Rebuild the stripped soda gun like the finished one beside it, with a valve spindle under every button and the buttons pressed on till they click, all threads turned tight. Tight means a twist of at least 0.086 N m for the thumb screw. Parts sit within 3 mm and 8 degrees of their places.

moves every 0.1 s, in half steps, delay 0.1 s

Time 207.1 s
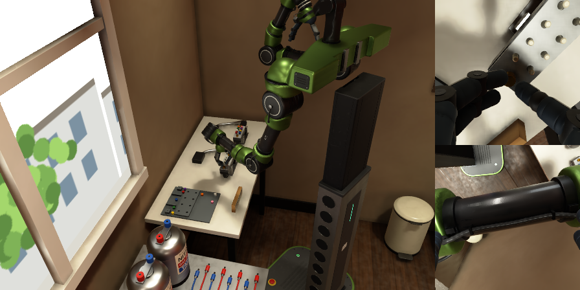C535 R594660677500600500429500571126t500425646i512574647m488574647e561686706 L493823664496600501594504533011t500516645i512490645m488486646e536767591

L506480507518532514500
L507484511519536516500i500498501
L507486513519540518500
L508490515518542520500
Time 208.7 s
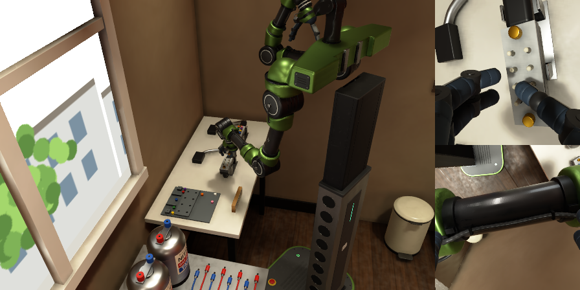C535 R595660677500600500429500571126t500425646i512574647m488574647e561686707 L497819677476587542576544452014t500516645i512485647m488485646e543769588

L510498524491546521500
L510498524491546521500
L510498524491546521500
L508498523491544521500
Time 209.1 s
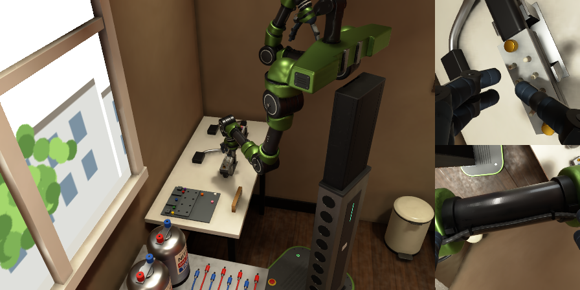C535 R594660677500600500429500571126t500425646i512574647m488574647e561686706 L498818681477587544555549432014t500516645i512485647m488485646e543768592

L508500523489544521500
L508500525488544519500
L508500525488546518500
L508504523484544517500
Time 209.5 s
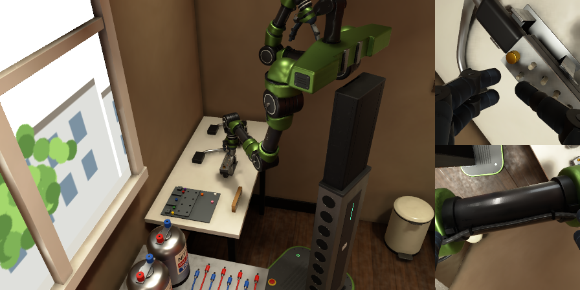C535 R595660677500600500429500571126t500425646i512574647m488574647e561686706 L500818685478587545529550418014t500516645i512485647m488485646e543767596

L508504523481544513500
L507510519478544510500
L506512515475542508500
L503516512473540507500
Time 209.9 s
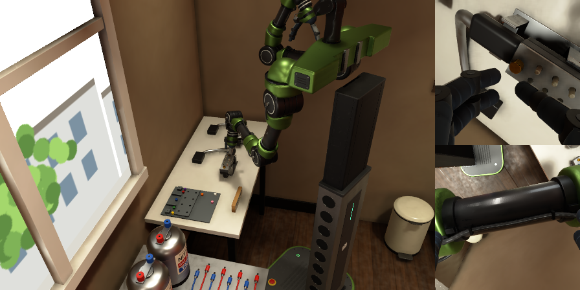C535 R595660677500600500429500571126t500425646i512574647m488574647e561686706 L501820689483590541503542409014t500516645i512485647m488485646e542764602

L502514510472538503500
L501512506468530496500
L501508504465520490500
L499504502464512487500
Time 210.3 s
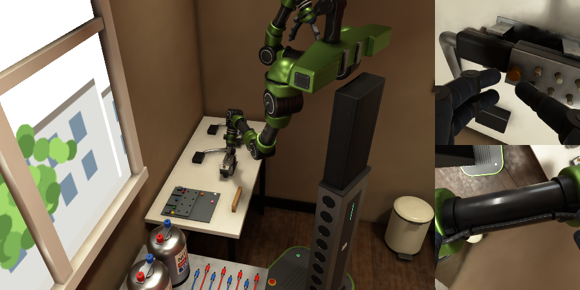C535 R595660677500600500429500571126t500425646i512574647m488574647e561686706 L501823691489595529482527405014t500516645i512485647m488485646e540761610

L499502502464508487500
L500504502468506488500
L500504500475504490500
L501502498484502494500
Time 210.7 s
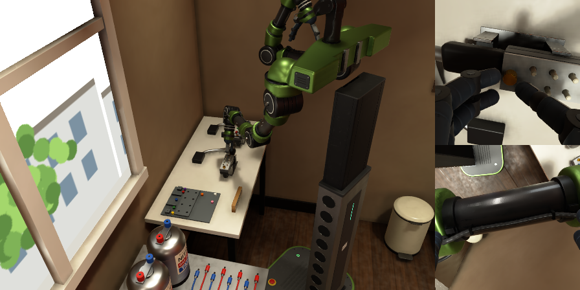C535 R595661677500600500429500571126t500425646i512574647m488574647e561686706 L501824692498600509478509403014t500516645i512485647m488485646e536752623

hold
hold
hold
hold
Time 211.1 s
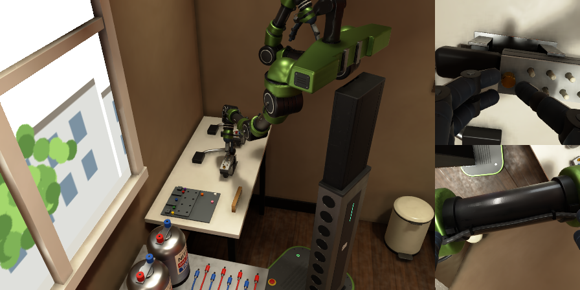C535 R595661677500600500429500571126t500425646i512574647m488574647e561685706 L501824692500600502477502403014t500516645i512485647m488485646e534747628

hold
L500504498500504500500
L501512498500508500500
L501518496
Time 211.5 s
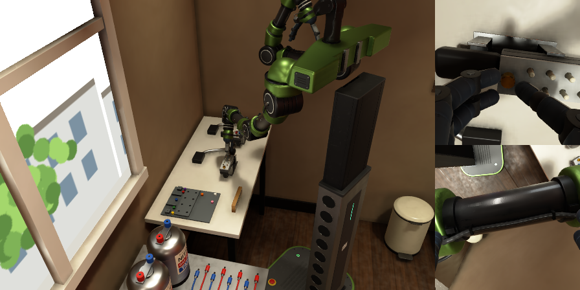C535 R595661677500600500429500571126t500425646i512574647m488574647e561686706 L501825691500600502476502403014t500516645i512485647m488485646e534747628

L501520496t500496500i500504500m500503500
L501514498t500495500i500505500m500504500
L502506500502502500500t500495500i500505500
Lt500501500i500505500m500504501
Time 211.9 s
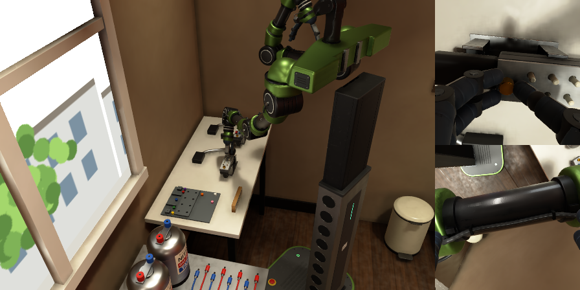C535 R595660677500600500429500571126t500425646i512574647m488574647e561686706 L501828691501600502474502404009t500514646i512488647m488488646e534746629

L502498501500510500500i500505500m500504500
L502500501500548500500t500500499i500505500m500505500
L502500500500590500500i500505500m500506500
L501500498500624500500t500496499i500501499m500501500
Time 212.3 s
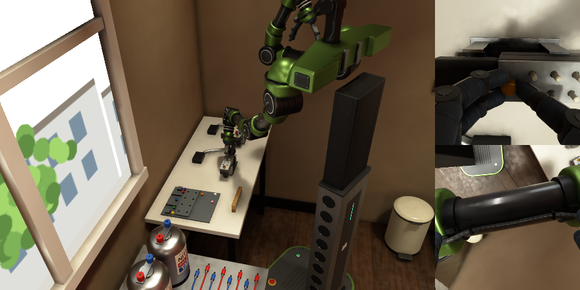C535 R595661677500600500429500571126t500425646i512574647m488574647e561686706 L501828692501600502460503408007t500516646i512493647m488492647e535747628

L503498495500638502500t500492497i500503498m500502498
L500498494500644502500t500489496i500505497m500504497
L501498496500644502500t500487495i500506497m500505497
L501496496500636502500t500488496
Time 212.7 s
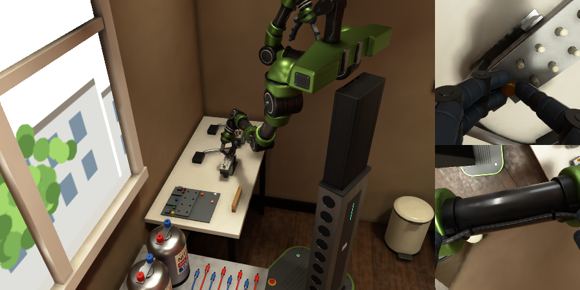C535 R595660677500600500429500571126t500425646i512574647m488574647e561686707 L502828691503600501408503462004t500515645i512494646m488493646e541756618

L501496496500620502500t500492497i500504498m500504498
L501496498502582501500t500498499i500501499m500502499
L500494498502538501500t500501500i500499500m500499500
L500492498502482501500t500503500i500498500m500498500
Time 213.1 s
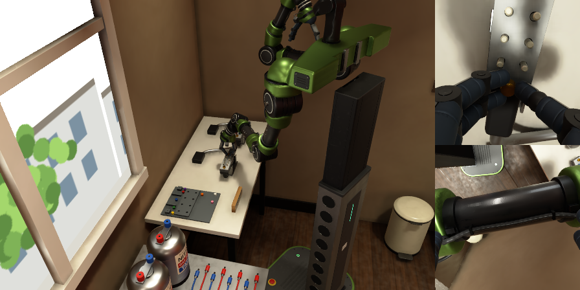C535 R594660677500600500429500571126t500425646i512574647m488574647e561686707 L501828691503600499403503522005t500515646i512494646m488492646e544763606

L500492498502432500500t500504500i500497500m500497500
L500494498500394500500i500497500m500497500
L500498498500372500500t500501500
L500498500498362500500t500498500i500494500m500496500
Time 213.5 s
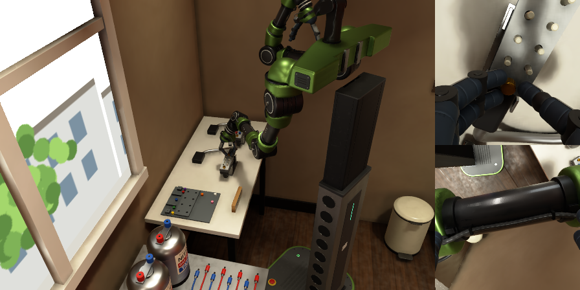C535 R595660677500600500429500571126t500425646i512574647m488574647e561686707 L501827691503600501401503485012t500519646i512491646m488489646e543761610

L500500498498358500500t500495500i500504500m500504500
L501500498499356502500t500495500i500504500
L501500496499362502500t500497500i500504500
L502500493498402500500t500501500i500499500m500505500
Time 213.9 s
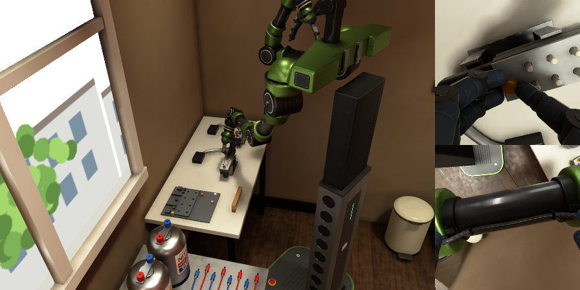C535 R595661677500600500429500571126t500425646i512574647m488574647e561686706 L501828692502600503443504418007t500516646i512492647m488491647e538752623

L502500493498446500500t500498499i500501500m500501500
L501498498t500494498i500504499m500502499
L501498498500502500500t500491497i500506498m500504498
L502498500500546498500m500505497
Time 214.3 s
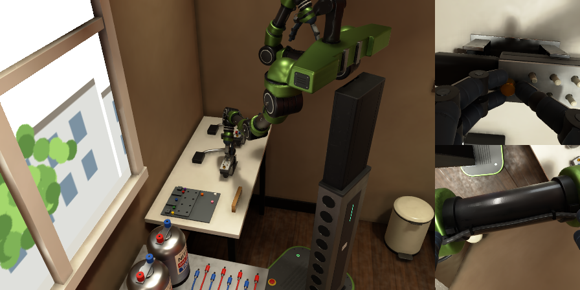C535 R595661677500600500429500571126t500425646i512574647m488574647e561685706 L501828691500600502472502404006t500515645i512492647m488492647e534747628

L502498500500592498500
L502498500500624500500m500505498
L501496498502640501500t500491497i500504498m500505498
L501496498502646501500t500491496i500505498
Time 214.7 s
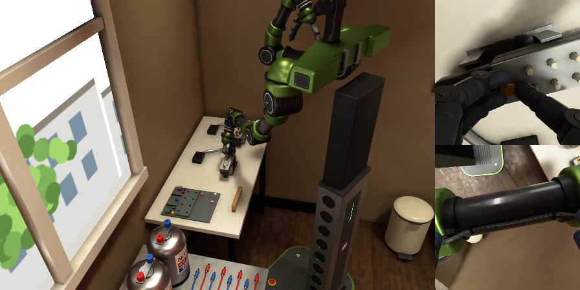C535 R594660677500600500429500571126t500425646i512574647m488574647e561685706 L501828692503600502431503428004t500514645i512494646m488493646e538751624

L501498498500646502500t500490496m500506498
L503496497501638504500
L503496497501620504500t500493497i500503498m500504498
L501494498501582504500t500498499i500501499m500501499
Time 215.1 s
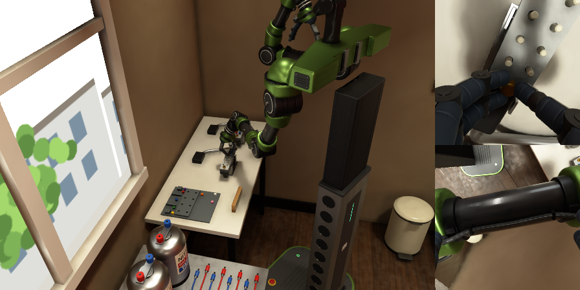C535 R594660677500600500429501571126t500425646i512574647m488574647e561686707 L501828691504600500400504499003t500514645i512494646m488494646e543761611

L500494498500540502500t500501500i500499500m500499500
L500492498500482502500t500502500i500497500m500497500
L500492498502434500500t500503500i500496500m500496500
L500494498502394500500
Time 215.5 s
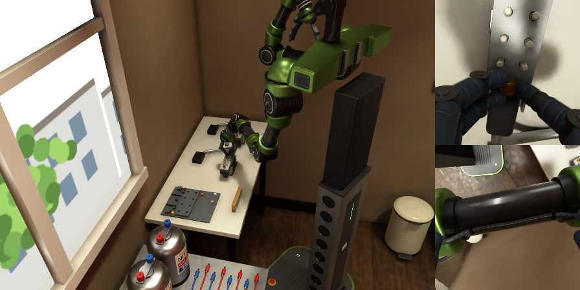C535 R595660677500600500429500571126t500425646i512574647m488574647e561686707 L501828691503600499402503520007t500516645i512493646m488492646e544763606

L500496498500372500500
L500498498499362502500t500499500i500495501m500496500
L500500498499358502500t500496500i500502501m500503501
L500500498499356502500t500495500
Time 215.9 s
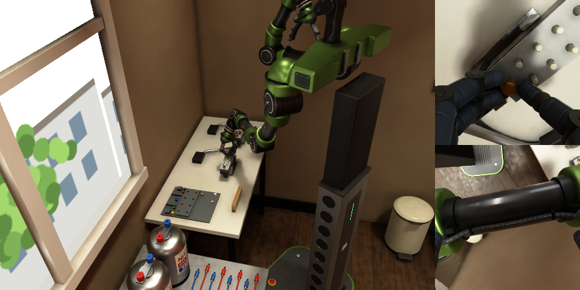C535 R595661677500600500429500571126t500425646i512574647m488574647e561686706 L502828691503600502415504448013t500518645i512488646m488488646e541757616

L499500496498364500500t500501500
L500500494498402500500t500501500i500505500m500506500
Lt500498499i500501499m500502499
L501498498t500493498i500503498m500503498
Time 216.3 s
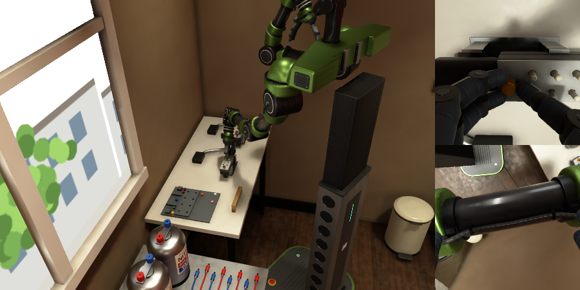C535 R594661677500600500429500571126t500425646i512574647m488574647e561686706 L501828692501600503468503405008t500517645i512492647m488493647e535748627

L501498498500502500500t500492497i500504497m500505497
L502498500500544498500t500493498
L502498500500590500500i500504499
L502496500500624500500
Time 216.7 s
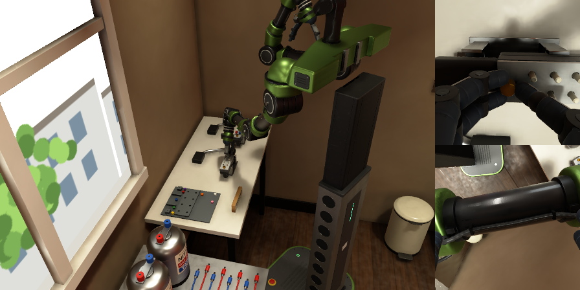C535 R595660677500600500429500571126t500425646i512574647m488574647e561685706 L501828692501600503460503408005t500515645i512493646m488493646e535747628

L503496497500640502500t500492497i500505499m500505498
L501496498500646502500t500491497i500505498m500505498
L501498496500646502500t500490496
L501496496500638502500
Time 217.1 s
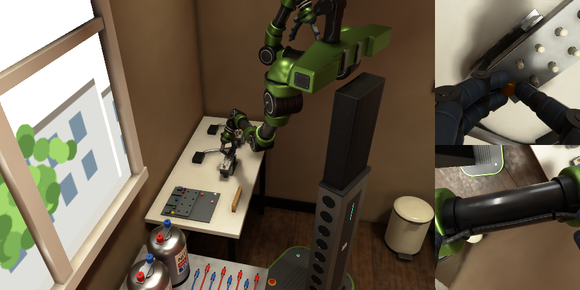C535 R594660677500600500429500571126t500425646i512574647m488574647e561686706 L501828691504600501408504462004t500515645i512494646m488494646e541756617

L501496496500622502500
L501496498501584504500
hold
L501496498502518501500
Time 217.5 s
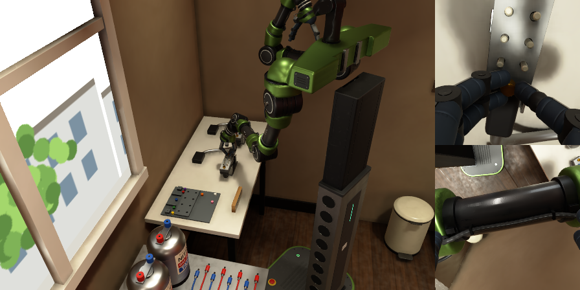C535 R594661677500600499429501571126t500425646i512574647m488574647e561686707 L501828691503600499402503519003t500515645i512494646m488494646e544763606

hold
hold
hold
Lt500495498i500502499m500503498
L500494498500494500500t500501500i500501500m500501500
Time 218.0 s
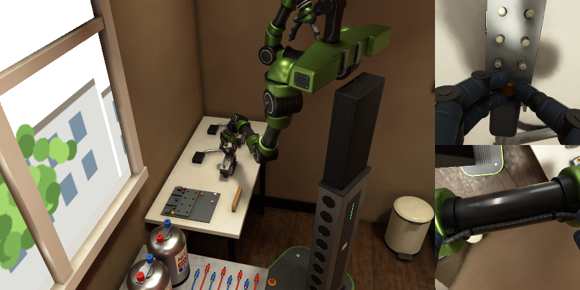C535 R594661677500600500429500571126t500425646i512574647m488574647e561686707 L501828691503600499404503527003t500514645i512494646m488494646e544764605

L500492498500462500500t500502500i500499500m500499500
L500492498500426500500t500503500i500497500m500497500
L501492498500392500500t500503500i500497500
L500496498500372502500t500502500i500497500
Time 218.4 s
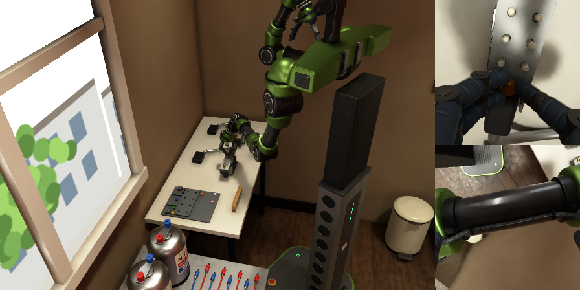C535 R595660677500600500429500571126t500425646i512574647m488574647e561686707 L501828691503600500401503510008t500517645i512493646m488491647e543762607

L500498498499362502500t500499500m500499500
L500500498498358500500t500497500i500503500m500504500
L500500498498356500500t500496500
L499500496498364500500t500499501i500504501m500505500
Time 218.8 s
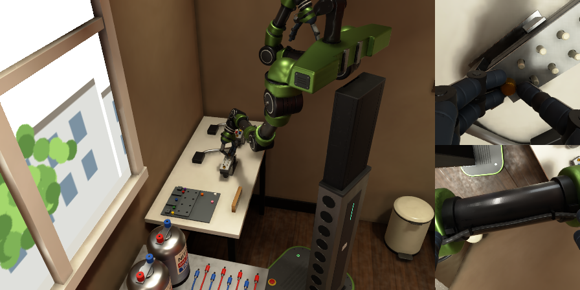C535 R595661677500600500429500571126t500425646i512574647m488574647e561686706 L502828692503600503421504439009t500517645i512491646m488490647e540755619

L500500494498402500500t500499500i500499500m500501500
L500500494498446500500t500496499i500502499m500502499
L501500498t500492496i500505497m500504497
L501498498500502500500t500494497i500504498
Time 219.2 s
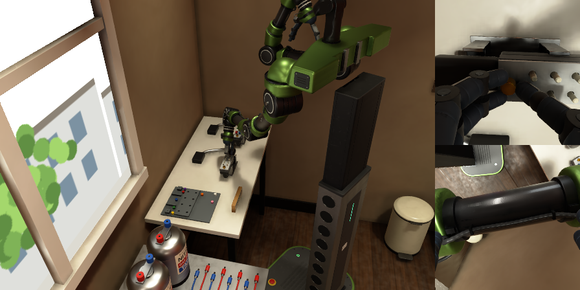C535 R595661677500600500429500571126t500425646i512574647m488574647e561686706 L501828692501600503470503405007t500516645i512492646m488493647e534747628

L502498500500546500500t500494498i500505498m500506498
L502498500500592500500
L503498497500624500500m500505499
L503498497500640500500t500492497
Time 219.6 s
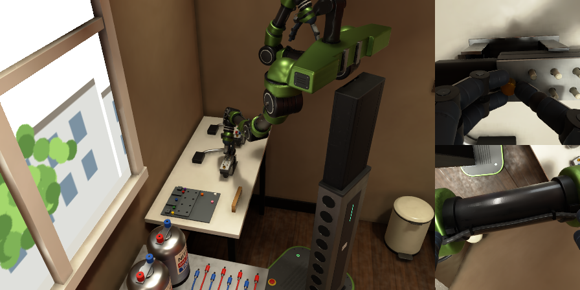C535 R594661677500600500429500571126t500425646i512574647m488574647e561685706 L501828692501600503460503408005t500515645i512493646m488494646e536749626

L501498496500644502500i500505498m500505498
L501498496500644502500t500490496
L501498496500636502500
L501496496500620502500t500493497i500504498m500504498
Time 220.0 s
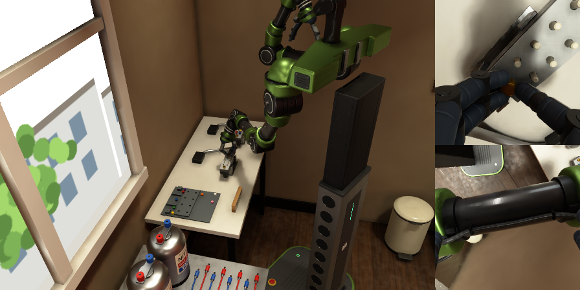C535 R595660677500600500429500571126t500425646i512574647m488574647e561686707 L502828692504600501404504471004t500515645i512494646m488495646e542759614

L501496496503582503500t500498499i500501499m500501499
L499494496503538503500t500501500i500499500m500499500
L499494496502482501500t500502500i500498500m500498500
L500492498500434500500t500503500i500497500m500497500
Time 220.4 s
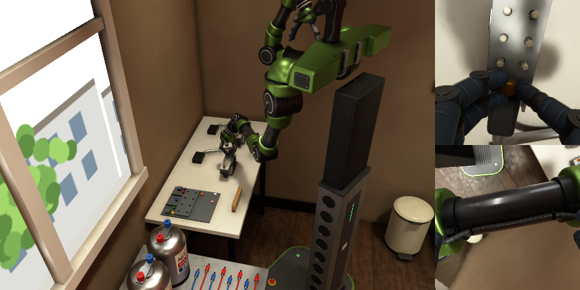C535 R595661677500600500429500571126t500425646i512574647m488574647e561686707 L502828691503600499403503523006t500516645i512493646m488494646e544763605

L500494498500396500500
L500496498500372500500t500501500
L500498498500360502500t500498500
L500500498499356502500t500497501i500502501m500504500
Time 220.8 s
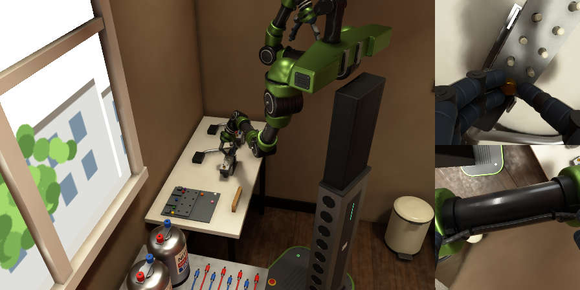C535 R595660677500600500429500571126t500425646i512574647m488574647e561686706 L502828691503600501403504476012t500519645i512490646m488490647e542759613

L500500498498356500500t500497501i500503501m500505500
L499500496498364500500t500501500
L500500494498402500500t500502500i500505500m500503500
Lt500497499i500502499m500502499
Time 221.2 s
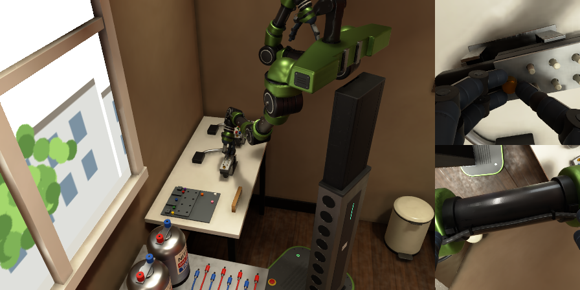C535 R595661677500600500429500571126t500425646i512574647m488574647e561686706 L501828692502600503443504418007t500516646i512491647m488494647e536750626

L501498496t500492498i500504498m500504498
L501498498500502498500t500491497i500504497m500505497
L501498498500546498500i500505497m500506497
L502498500500590500500i500505498m500507497
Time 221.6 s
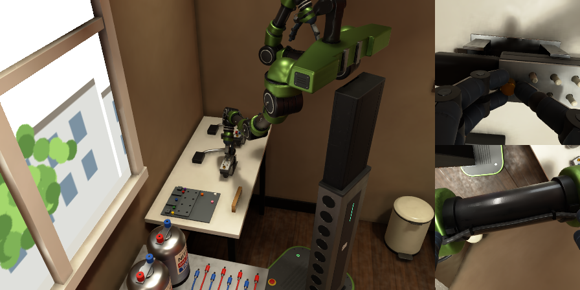C535 R595661677500600500429500571126t500425646i512574647m488574647e561685706 L501828692500600503472503404004t500515645i512493646m488494647e534747628

L501498498500624500500
L503498497500640502500t500492497i500505498
L501498496500644502500t500491497i500505498
L501498496500644502500
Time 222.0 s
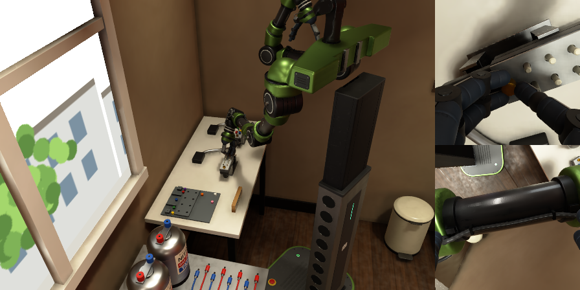C535 R595660677500600500429500571126t500425646i512574647m488574647e561685706 L501828692503600502430503428004t500515645i512494646m488495646e539754621

L501498496500636502500
L501496496500620502500t500493498i500504499m500505498
L499496496502582501500t500498499i500501499m500502499
L499494496502538501500t500501500i500499500m500499500
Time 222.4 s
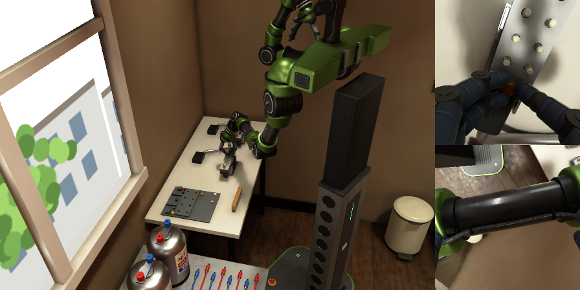C535 R594661677500600500429500571126t500425646i512574647m488574647e561686707 L502828691504600499400504507003t500515645i512494646m488495646e543762608

L499494496502482501500t500502500i500498500m500498500
L500494498500432502500t500503500i500497500m500497500
L500494498500394500500
L500496498500372500500
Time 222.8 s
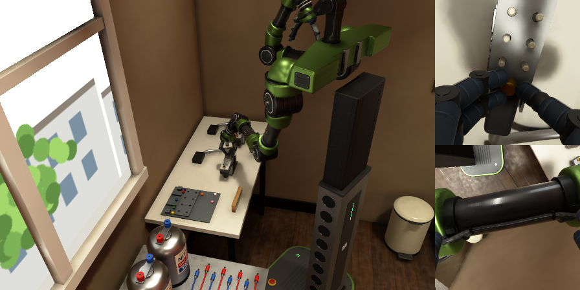C535 R595660677500600500429500571126t500425646i512574647m488574647e561686707 L502828691503600500401503510008t500517645i512492646m488492647e543762607

L500496498500362502500t500499500
L500498498499356502500t500497501i500503501
L500500498498356500500t500496501
L499500496498362500500t500499500i500504500
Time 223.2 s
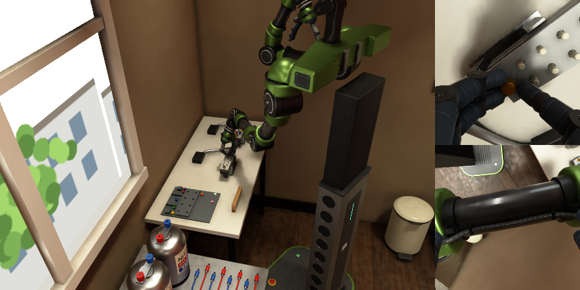C535 R595661677500600500429500571126t500425646i512574647m488574647e561686706 L502828692503600503421504439009t500517645i512491646m488491647e540755619

L500500494498402500500t500499499i500501499m500502499
L501500496498446500500t500495498i500504498m500505499
Lt500492497i500505497m500506498
L501498498500502500500t500494498i500504498m500504498
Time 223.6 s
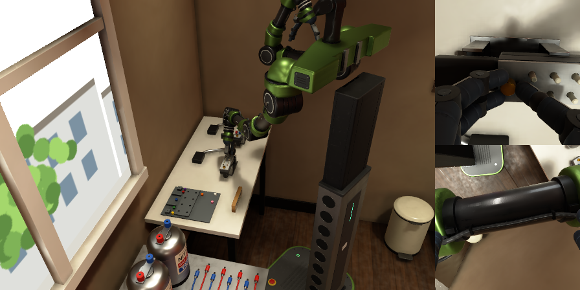C535 R595661677500600500429500571126t500425646i512574647m488574647e561686706 L501828692501600503468503405007t500516645i512492647m488491646e534747628

L502498500500546500500t500494498i500504498m500504498
L502498500500592500500
L501498498500624500500
L503498497500640500500t500493497i500505498
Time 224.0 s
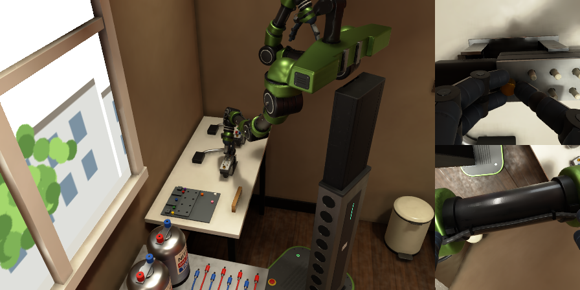C535 R595660677500600500429500571126t500425646i512574647m488574647e561685706 L501828692501600502453503412005t500515645i512493646m488493646e536749626

L501498498500644502500t500492497m500504499
L501498496500646502500t500491496i500506498m500505498
L501498496500636502500t500491497i500505498
L501496496500622502500
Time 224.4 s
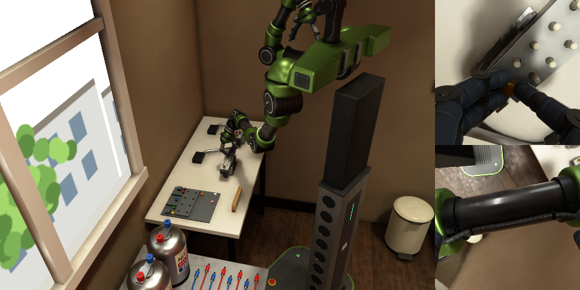C535 R594660677500600500429500571126t500425646i512574647m488574647e561686706 L501828691503600501408504462004t500515645i512494646m488494646e542759614

L501496498501584504500
hold
L503498497502518501500
hold
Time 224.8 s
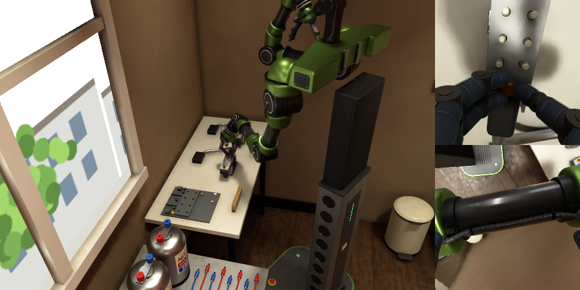C535 R594661677500600500429501571126t500425646i512574647m488574647e561686707 L501828691502600499403503524003t500514645i512494646m488494646e544763605

hold
hold
L501496498t500496498i500502499m500503499
L500494498500494500500t500501500i500501500m500501500
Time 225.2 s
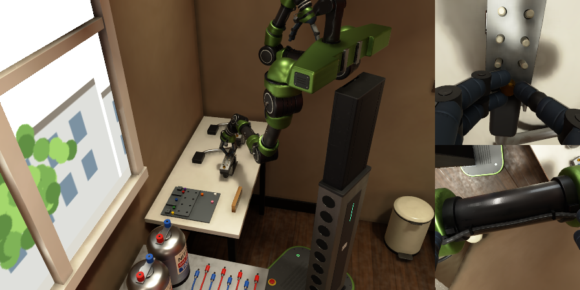C535 R594660677500600500429500571126t500425646i512574647m488574647e561686707 L501828691502600499404502527003t500514645i512494646m488494646e544764605

L500494498500462500500t500502500i500498500m500498500
L500492498500426500500t500502500i500497500m500497500
L500494498500392500500t500502500i500497500
L500494498500372500500
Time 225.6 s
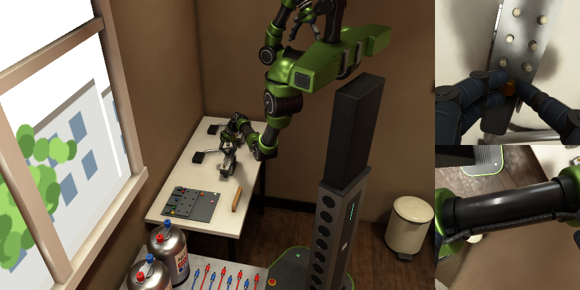C535 R595660677500600500429500571126t500425646i512574647m488574647e561686707 L501828691503600500400503502009t500517645i512492646m488491646e543762607

L500498498500362502500t500501500
L500500498499358502500t500497500i500503500m500503500
L500502498498356500500t500496500m500504500
L499500496498364500500i500504501
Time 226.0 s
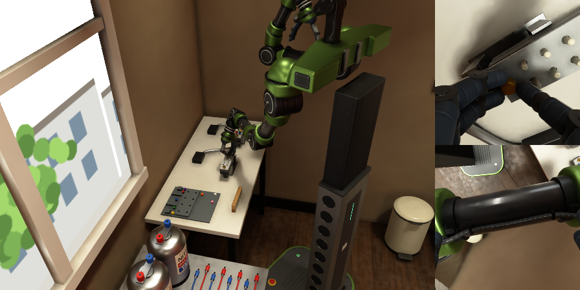C535 R595661677500600500429500571126t500425646i512574647m488574647e561686706 L501828692502600503427504431008t500516645i512492646m488491646e540755619

L500498494498402500500t500501500i500499500m500502500
L501498496498446500500t500497499i500502499m500501499
Lt500493497i500504497m500505497
L500498498500502500500i500504498m500505498
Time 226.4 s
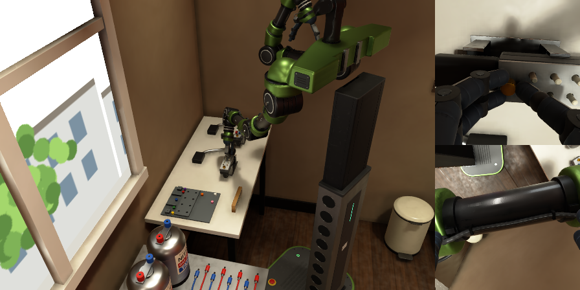C535 R595661677500600500429500571126t500425646i512574647m488574647e561686706 L501828692500600503471503404006t500516645i512493646m488492647e535747628

L502498500500546500500m500505498
L502498500500592500500
L501498498500624500500
L501496498500640500500t500494498i500504498
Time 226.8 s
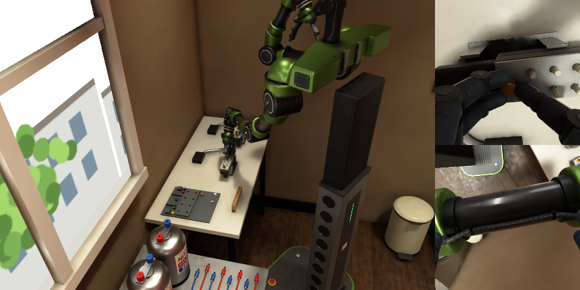C535 R595660677500600500429500571126t500425646i512574647m488574647e561685706 L501828692502600502445503416005t500515645i512494646m488493646e536749626

L501496496500644502500t500492497i500505498m500505498
L501498496500644502500m500506498
L501498496500636502500
L501496496500622502500t500494498i500504499m500504498
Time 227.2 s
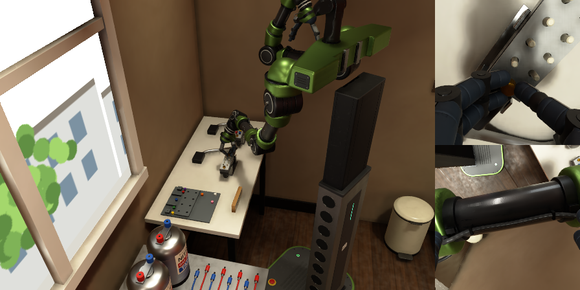C535 R595660677500600500429500571126t500425646i512574647m488574647e561686707 L502828691504600501404504471004t500515645i512494646m488494646e542759614

L499496496502584501500t500498499i500501499m500501499
L500494498502538501500t500501500i500499500m500499500
L500494498502480501500t500502500i500498500m500498500
L500492498500432502500t500502500i500497500m500498500
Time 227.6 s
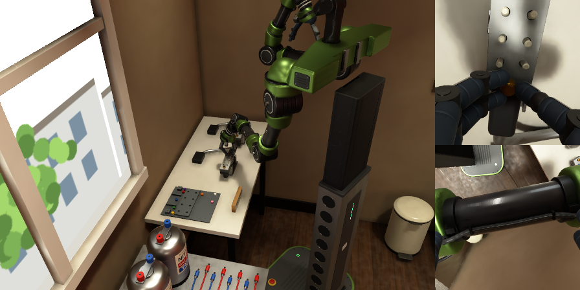C535 R595660677500600500429500571126t500425646i512574647m488574647e561686707 L501828691503600499403503523007t500516645i512493646m488492646e544763605

L500494498500396502500i500498500
L500496498500374502500
L500498498500362500500t500498500
L500500498498356500500t500498501i500503501m500503501
